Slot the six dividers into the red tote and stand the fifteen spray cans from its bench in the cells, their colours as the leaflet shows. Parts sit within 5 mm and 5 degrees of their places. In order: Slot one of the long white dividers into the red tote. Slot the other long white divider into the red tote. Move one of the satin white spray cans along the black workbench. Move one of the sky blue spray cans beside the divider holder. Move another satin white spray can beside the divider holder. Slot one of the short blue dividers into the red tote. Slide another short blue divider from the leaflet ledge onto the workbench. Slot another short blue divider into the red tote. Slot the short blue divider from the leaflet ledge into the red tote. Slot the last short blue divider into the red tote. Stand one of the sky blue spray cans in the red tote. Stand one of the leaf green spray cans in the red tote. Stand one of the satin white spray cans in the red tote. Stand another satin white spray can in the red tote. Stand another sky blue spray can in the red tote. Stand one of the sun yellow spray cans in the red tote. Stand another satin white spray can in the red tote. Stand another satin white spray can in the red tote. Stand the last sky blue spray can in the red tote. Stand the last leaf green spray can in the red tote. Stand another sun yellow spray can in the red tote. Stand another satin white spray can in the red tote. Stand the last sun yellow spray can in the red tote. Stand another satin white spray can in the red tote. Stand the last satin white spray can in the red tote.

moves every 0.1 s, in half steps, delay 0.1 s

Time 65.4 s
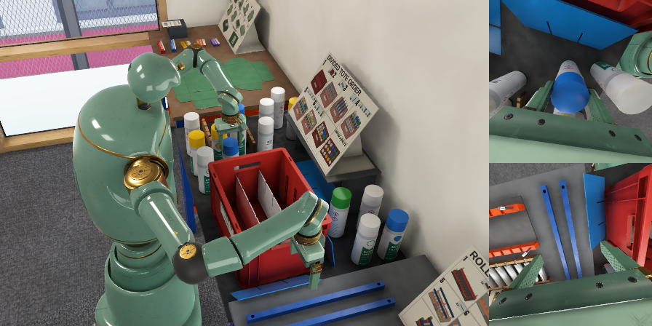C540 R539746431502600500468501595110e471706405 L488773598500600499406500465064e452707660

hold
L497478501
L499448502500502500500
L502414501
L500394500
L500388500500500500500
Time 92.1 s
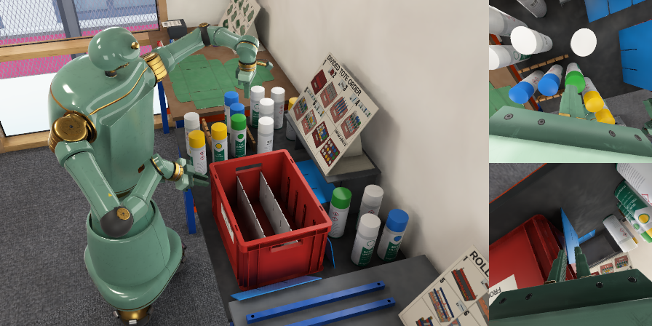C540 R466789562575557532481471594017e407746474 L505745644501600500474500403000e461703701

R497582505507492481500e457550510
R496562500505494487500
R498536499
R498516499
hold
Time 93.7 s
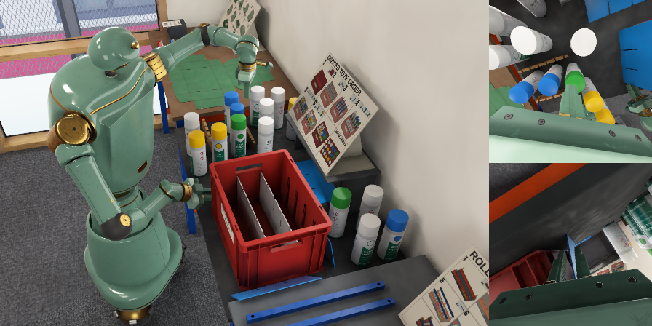C540 R475810569580545540472469591017e404761484 L504745644501600500474500403000e461703701

R514508508
R509504505
hold
hold
R498498499500500500483
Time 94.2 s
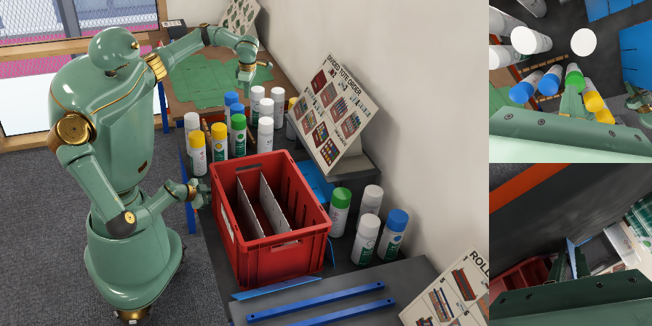C540 R478811570580545540472468591017e405761486 L504745644501600500474500403000e461703701

hold
hold
hold
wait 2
R499498506492500498500
R496496511484500495500
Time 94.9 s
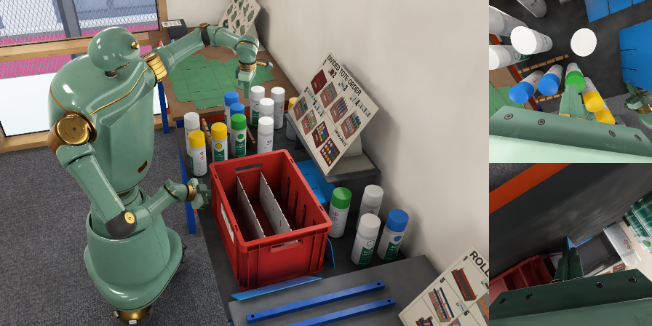C540 R478811570580545540472468591002e405761486 L504745644501600500474500403000e461703701

R492496521478498494500
R492496525475498492500
R490498529475500492500
R489498531477502491500e514512536
R491500527482500494500
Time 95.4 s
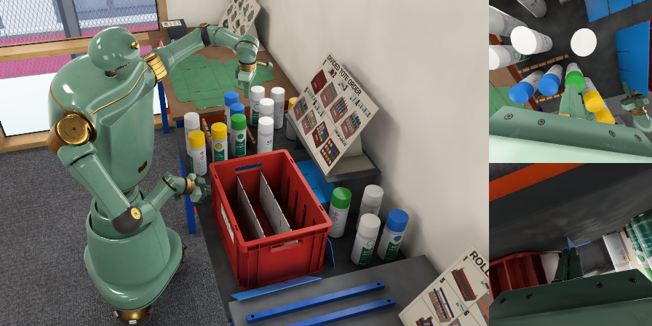C540 R476810576583547531470491595002e410763494 L504745644501600500474500403000e461703701

R492500521486500496510
R494500510492500498506
hold
hold
R502498501
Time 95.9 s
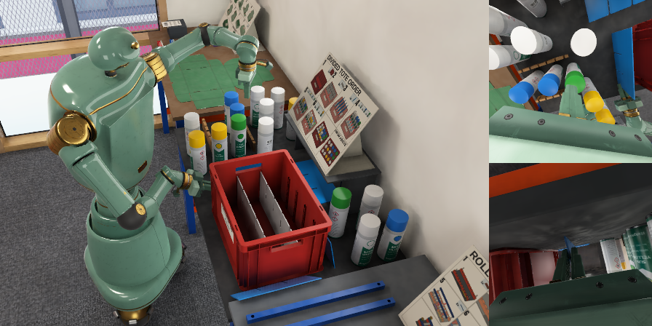C540 R474810580584548527470500595005e411765497 L504745644501600500474500403000e461703701

R510488503
R518474506499500502500
R516462505499500506500
R508452502496500511500e525474496
R502448501495500516500e528470496
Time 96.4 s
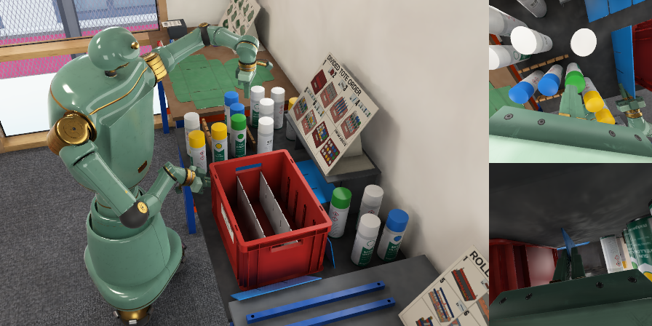C540 R477804581582551526470500595005e415761497 L505745644501600500474500403000e461703701

R500446500495500516500e527468497
R500448500495500516500e525468501
R502452501493502519500e527468505
R503466502492502525500e532466512
R506480501489500531500
